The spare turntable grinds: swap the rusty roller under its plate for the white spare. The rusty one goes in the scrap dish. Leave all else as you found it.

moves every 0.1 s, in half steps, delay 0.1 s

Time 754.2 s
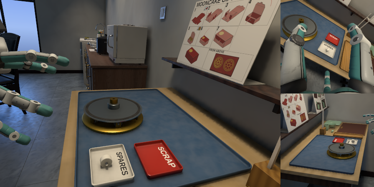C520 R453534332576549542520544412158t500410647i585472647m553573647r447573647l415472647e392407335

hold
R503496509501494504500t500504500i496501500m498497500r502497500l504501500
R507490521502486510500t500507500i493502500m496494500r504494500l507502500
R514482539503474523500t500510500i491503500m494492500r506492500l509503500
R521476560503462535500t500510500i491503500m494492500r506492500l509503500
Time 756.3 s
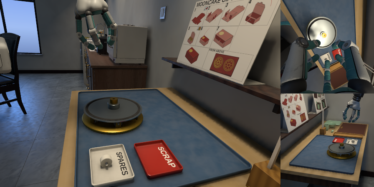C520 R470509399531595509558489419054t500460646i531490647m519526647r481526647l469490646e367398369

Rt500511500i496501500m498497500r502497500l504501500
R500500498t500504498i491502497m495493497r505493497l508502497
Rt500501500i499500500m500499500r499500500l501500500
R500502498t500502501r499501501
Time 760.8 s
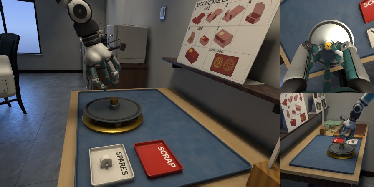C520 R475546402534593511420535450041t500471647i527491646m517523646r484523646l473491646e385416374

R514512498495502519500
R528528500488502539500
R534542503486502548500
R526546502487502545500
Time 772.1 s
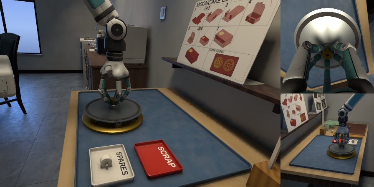C520 R480561403500600500474500597040t500472646i527491647m517523646r483522646l474492646e413425382

R498498500500606500500
R498498498500606500500
R498498498500606500500r500500501
R498498498500606500500
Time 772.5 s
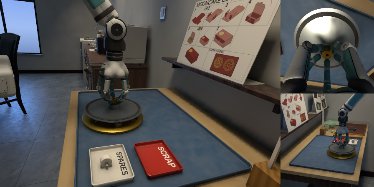C520 R480561403500600500549500587040t500472646i527491647m517523647r483523646l473492646e413425382

R500498498500606500500
R500498498500606500500r501500500
R498500500500606500500
R498500500500606500500
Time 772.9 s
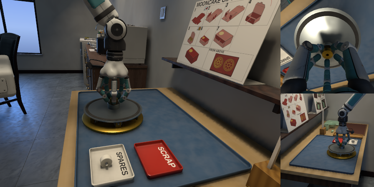C520 R480561403500600500596500527040t500472646i527491647m517523647r483523647l473492646e413425383

R498498498500606500500
R498498498500608498500
R498498498500608498500
R498498498502606500500
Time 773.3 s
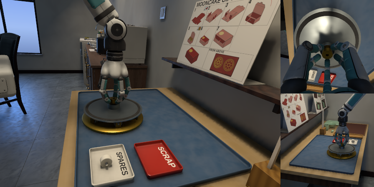C520 R480561403500600500587500451040t500472646i527491647m517523647r484523647l473492646e413425383

R498498498502606500500
R498498500500606500500
R498498500500606500500t500503500i497501500m498497500r502496500l503501500
R500498498500606500500t500504500i495501500m497495500r503495500l504501500
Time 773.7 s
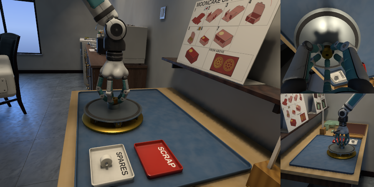C520 R480561403500600500528500404040t500472646i527491647m517523647r484523647l473492646e413425382

R500500498500592500500t500504500m497495500r503495500
R498500498500554500500t500504500i495502500m496495499r504495499l504501500
R498498500t500504500i495502500m496495499r504495499l504501500
Rt500500501i495502500m498498500r501499500l504501501
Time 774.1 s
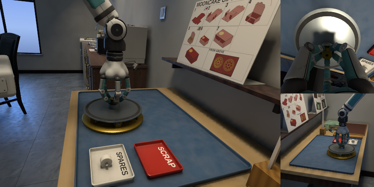C520 R480561403500600500475500403029t500477647i522493647m513518647r487518647l477493646e413425382

Rt500501500i498500499m499498499r501498499l501500500
R498498498500488500500t500505497i492502495m494493495r505492495l507502496
R498498498500448500500t500510494i487504492m491488491r509486491l513504492
R498498500500412500500t500512494i483505491m489485490r512485490l516506491
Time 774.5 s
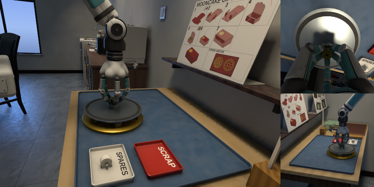C520 R480561403500600500483500402027t500477647i520494646m512517647r487517647l479493646e413425383

R498496500500396498500i484505492
R498496498500394498500m490487492
R498496498500394500500
R498496498500394502500i484504491l514505492
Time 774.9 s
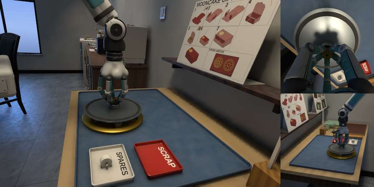C520 R480561403501600500555500416026t500478646i520494646m512516646r488516646l480493646e413425382

R498496498500394500500
R498496498500394500500
R498496498500394500500
R498496498500392500500
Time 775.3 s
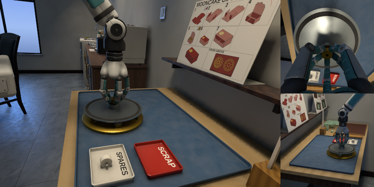C520 R480561403500600500598500478026t500478646i520494646m512516646r488517646l480493646e413425382

R498496498500392500500
R498496498500394500500
R498496498500394500500
R498496498500394500500
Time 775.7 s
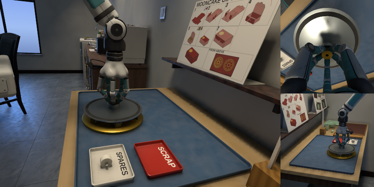C520 R480561403500600501584500554026t500478646i520494646m512516646r488517646l480494646e413425382

R498496498500394500500
R498496498500394500500
R500496498500392500500
R500496498500392500500
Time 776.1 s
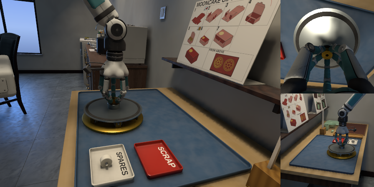C520 R480561403499600500523500597026t500478646i520494646m512517646r488517647l480494646e413425382

R500496498500394498500
R500496498500394498500
R500496498500394498500
R500496498500394500500
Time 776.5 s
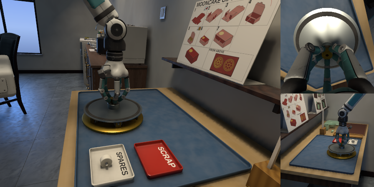C520 R480561403500600500447500585026t500478646i520494646m512517646r488517647l480494646e413425383

R500496498500394500500
R500496498500394500500m489486491r512487491l514505492
R500496498500398498500t500509496i487503494m491489493r510489493l511504494
R500496498500438498500t500503499i495501498m497496498r504496498l505502498
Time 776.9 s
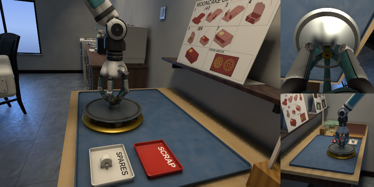C520 R480561403499600500403499524026t500478646i520494646m512517646r488517647l480494646e413425383

R500496498500488500500t500499500i501500500m500501500r499500500l500499500
R500498498500542500500
R498498498500584500500t500499499m500500499r500500499l499500499
R498498498500602500500i501500499m500500499r500500499l499499499
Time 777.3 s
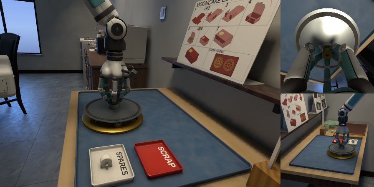C520 R480561403500600500404500527030t500477646i521494647m514518647r487519647l478493646e413425383

R498498498500606500500t500497500i502499499m501502499r499501499l498499499
R498498500500606500500t500496501i504499500m502503500r497503500l497498500
R498498500500606500500t500497500
R498498498500606500500m502503500
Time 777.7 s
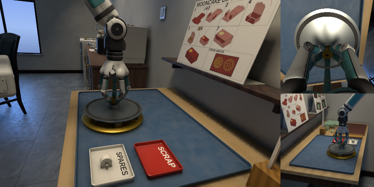C520 R480561403500600500450500587035t500474646i524493646m515520646r485521647l476492646e413425382

R498498498500606500500t500499500i502499500m501502500
R498498498500606500500
R498498500500606500500l499500501
R500498500500608500500
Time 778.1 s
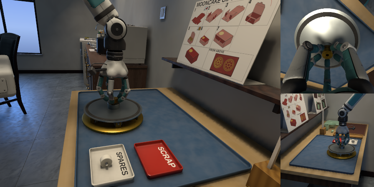C520 R480561403500600500525500597039t500473646i526492646m516522646r484522647l474492646e413425382

R500498498500606500500
R498498498500606500500
R498498498500606500500
R498498498500606500500
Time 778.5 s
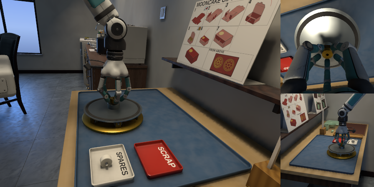C520 R480561403500600500586500551039t500473646i526492646m516522646r484522647l473491647e413424382

R498498498500606500500
R498498500500606500500
R498498500500606498500
R498498498500606498500
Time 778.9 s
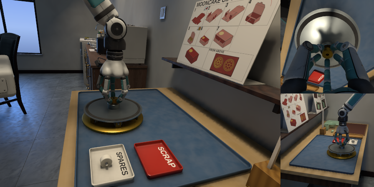C520 R480560403500600500597500476039t500473646i526492646m516522646r484522647l473491647e413424382

R498498498500606500500
R498498498502606500500t500501500i498500500m499499500r502497499l503501499
R500498498500606500500t500504500i496501500m497496500r503495499l505502499
R498498498500602500500r503496500l505501500
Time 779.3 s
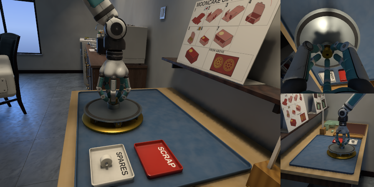C520 R480560403500600500552500414037t500473646i526492646m516522646r485521647l475492647e413424382

R498498500500568500500t500504500i496501500m497496500r503497500l504501500
Rt500504500i496501500m497496500r503497500l504501500
Rt500504500i496501500m497496500r503496500l505502500
Rt500501500i500501500m499499500r500499500l501500500
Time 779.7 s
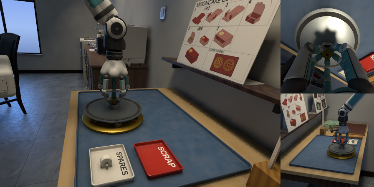C520 R480560403500600500515500401029t500477647i522493647m513518647r487518647l478493647e412424382

R498500498500496500500t500504498i494502497m496494496r504494496l507502496
R500500498500462500500t500509495i488504493m492489492r508489492l513504492
R500500498500422500500t500512493i484505491m489486490r511485490l517505490
R498498500500400500500r510487491l516505491
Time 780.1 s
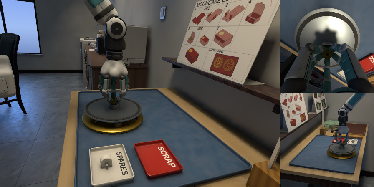C520 R480560403500600500533500406026t500478646i520493646m512517646r488516646l480493646e413424382

R498498500500396500500m491487492
R498496498502396500500t500511495
R498496498502396500500
R498498498500394500500
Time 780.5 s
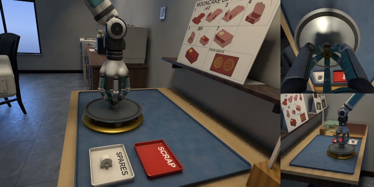C520 R480560403500600500589500454026t500478646i520493646m512517646r488516646l480494646e413424382

R498496498500392500500
R498496498500392500500
R498498498500392500500
R498498498500390500500
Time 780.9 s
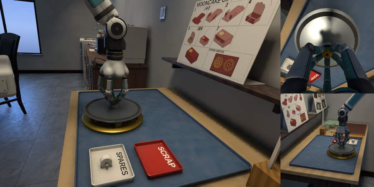C520 R480560403500600500595500530026t500478646i520493646m512517646r488516646l480494646e413424382

R498496498500390500500
R498496498500390500500
R498498498500390500500
R498498498500390500500
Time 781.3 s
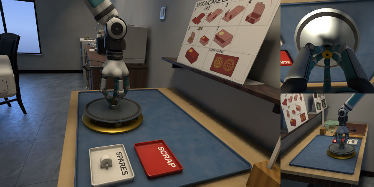C520 R480560403500600500544500590026t500479646i520494646m512517646r488517646l480494646e413424382

R498496498500390500500
R498496498500390500500
R498498498500392500500
R498496498500392500500
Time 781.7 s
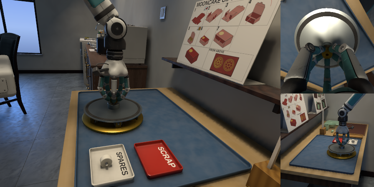C520 R480560403500600500466500594026t500479646i520494646m512517646r488517646l480494646e413424382

R498496498500390500500
R500498498500390500500i486503493r511488492
R500496498500390500500
R500496498500390500500
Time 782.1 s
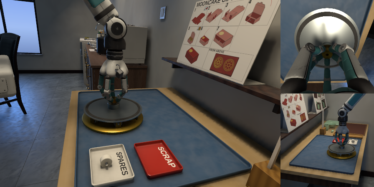C520 R480560403499600499409500541026t500479646i520493646m512517646r488517646l480494646e413424383

R500496498500414500500
R498492498500458498500
R498490498
hold
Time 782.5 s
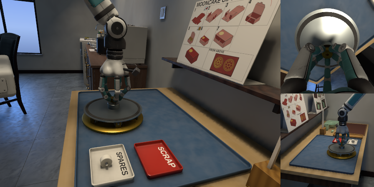C520 R480559403500600499400500493026t500478646i520493646m513517646r489517646l480494646e412424382

hold
Rt500511494i486505492l515503492
hold
R498492498
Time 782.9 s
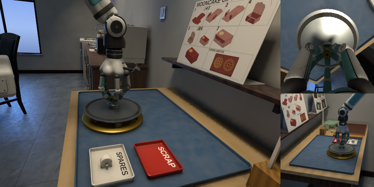C520 R480559403500600499400500494026t500479646i520493646m513517646r489517646l480494646e412424382

R498482500
R488472514503498494500
R468464539507498483500
R445470564513500472500r509487491
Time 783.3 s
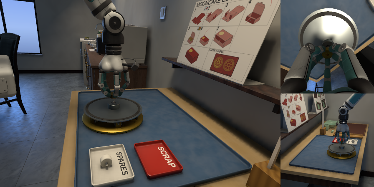C520 R478554407506600502400506493026t500478646i520493646m513517646r489517646l480494646e404421381

R430484584520500465500
R422496595525500468500
R422500599526498478500
R426502598517498495500
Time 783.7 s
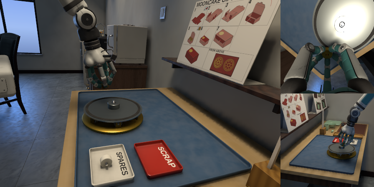C520 R462552427528595517404529496026t500478646i520493646m513517646r488516646l480494646e389417379

R428508600506498511500
R435530593494500523500
R447564579481500533500
R467584554474498534500
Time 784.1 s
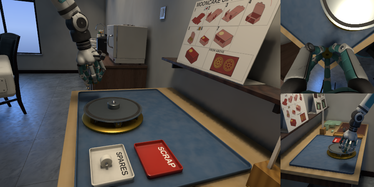C520 R448559445515598513401515495026t500478646i520493646m513517646r488516646l480494646e394420390

R485584528475498529500
R495568507483500520500
R498548500i486506492m490487491r509487492l516502492
R501534496
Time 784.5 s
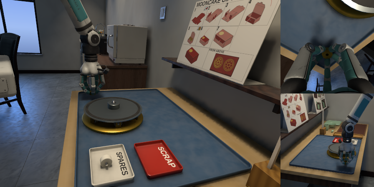C520 R446574449500600499400500493026t500478646i520493646m513517646r488516646l480494646e407428405

R501524496
R500516498t500506497i493503496m495493496r505494496l508502496
R500506498500502500500t500501500i500499500m501500500r501500500l500501500
Rt500499500r500501500l499500500
